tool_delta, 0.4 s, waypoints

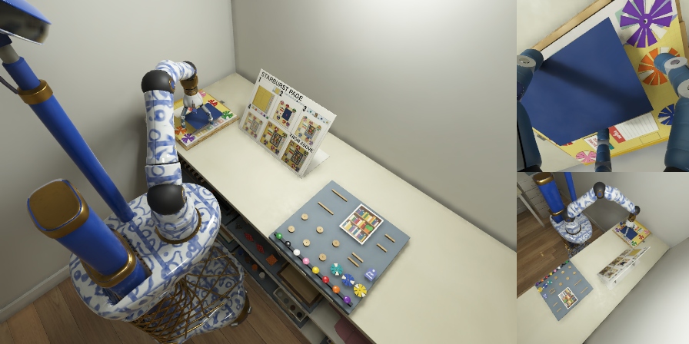R -295 914 1036, -2 100 -2, -96 -2 29, 133, tips 0 -78 146, 60 35 148, -66 39 146. Base. Camera 983, 0 79 62, 100 0 0

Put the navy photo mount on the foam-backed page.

R500500500500500500485t500504501i500500500m504495502 B502549499
